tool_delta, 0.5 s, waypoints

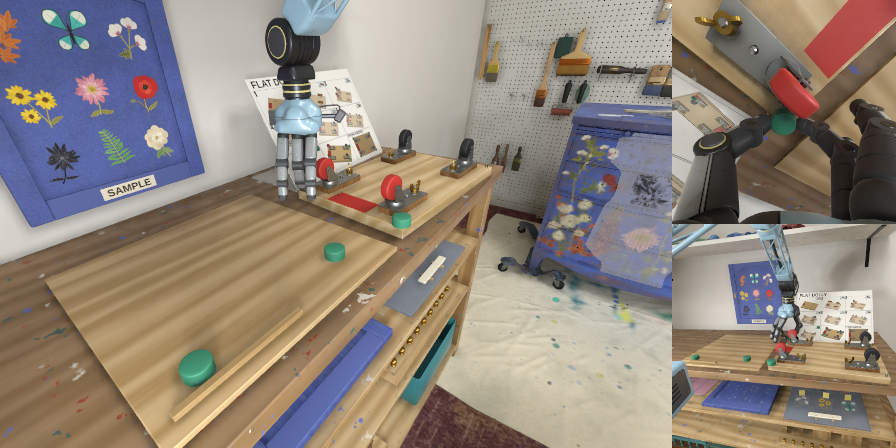R -88 261 713, -1 100 -1, -5 -1 -100, 30, tips 0 -28 175, 30 94 176, 0 25 177, -30 95 176. Base. Camera 321, -2 48 88, 100 4 0

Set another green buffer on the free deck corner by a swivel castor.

R500499510500500500485t500511496i500500500m500483494r500499500 B500500500
